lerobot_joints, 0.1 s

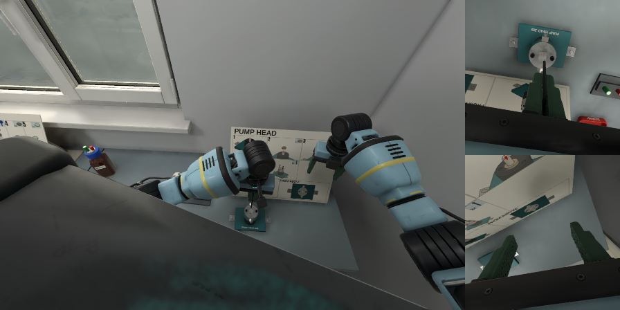R joints 64 8 -48 60 43 -99 33, 559 -120 197, 1 0 -100, 4 -100 0, 76. L joints 43 16 -51 100 38 -109 70, 396 83 158, 2 0 -100, -24 97 0, 4. Torso joints 519. Base. Head 22 48. Camera 82 29 721, 62 25 -74, 37 -93 0
{"right_j1.pos": 64.1, "right_j2.pos": 8.1, "right_j3.pos": -48.0, "right_j4.pos": 59.6, "right_j5.pos": 42.6, "right_j6.pos": -98.9, "right_j7.pos": 32.5, "right_grip.pos": 69, "left_j1.pos": 43.0, "left_j2.pos": 15.7, "left_j3.pos": -51.0, "left_j4.pos": 99.8, "left_j5.pos": 38.2, "left_j6.pos": -108.6, "left_j7.pos": 69.5, "left_grip.pos": 3, "t1.pos": 518.7, "forward.pos": 0.0, "left.pos": 0.0, "turn_left.pos": 0.0, "pan.pos": 22.0, "tilt.pos": 48.1}

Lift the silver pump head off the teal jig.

{"right_j1.pos": 59.8, "right_j2.pos": 6.6, "right_j3.pos": -50.3, "right_j4.pos": 67.9, "right_j5.pos": 41.3, "right_j6.pos": -100.7, "right_j7.pos": 36.7, "right_grip.pos": 69, "left_j1.pos": 45.5, "left_j2.pos": 28.2, "left_j3.pos": -55.9, "left_j4.pos": 108.2, "left_j5.pos": 48.1, "left_j6.pos": -103.7, "left_j7.pos": 60.3, "left_grip.pos": 0, "t1.pos": 517.8, "forward.pos": 0.0, "left.pos": 0.0, "turn_left.pos": 0.0, "pan.pos": 22.0, "tilt.pos": 48.1}
